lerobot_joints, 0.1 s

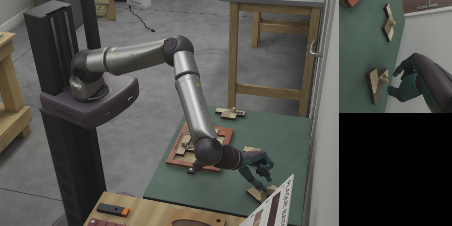R joints -14 73 -53 68 -66 -81 11, 739 8 49, 66 11 -75, -11 99 5, 14, tips 15 27 124, 15 67 125, 6 44 74, -10 40 66, -21 39 60. Torso joints 700. Base. Camera 1142 -951 982, -51 66 -55, 81 59 -5
{"j1.pos": -14.0, "j2.pos": 73.0, "j3.pos": -53.1, "j4.pos": 68.2, "j5.pos": -66.5, "j6.pos": -81.5, "j7.pos": 11.4, "grip.pos": 15, "thumb_x.pos": 15.1, "thumb_y.pos": 26.5, "thumb_z.pos": 124.3, "index_x.pos": 15.3, "index_y.pos": 67.1, "index_z.pos": 125.5, "middle_x.pos": 6.4, "middle_y.pos": 43.9, "middle_z.pos": 74.4, "ring_x.pos": -9.8, "ring_y.pos": 39.7, "ring_z.pos": 66.3, "little_x.pos": -21.2, "little_y.pos": 39.1, "little_z.pos": 59.8, "t1.pos": 700.5, "forward.pos": 0.0, "left.pos": 0.0, "turn_left.pos": 0.0}

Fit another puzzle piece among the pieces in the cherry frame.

{"j1.pos": -13.8, "j2.pos": 73.4, "j3.pos": -52.9, "j4.pos": 68.0, "j5.pos": -66.3, "j6.pos": -81.3, "j7.pos": 11.1, "grip.pos": 14, "thumb_x.pos": 15.1, "thumb_y.pos": 26.1, "thumb_z.pos": 124.4, "index_x.pos": 14.9, "index_y.pos": 67.6, "index_z.pos": 125.5, "middle_x.pos": 6.4, "middle_y.pos": 43.6, "middle_z.pos": 74.0, "ring_x.pos": -9.8, "ring_y.pos": 39.7, "ring_z.pos": 65.9, "little_x.pos": -20.7, "little_y.pos": 39.2, "little_z.pos": 59.3, "t1.pos": 700.4, "forward.pos": 0.0, "left.pos": 0.0, "turn_left.pos": 0.0}
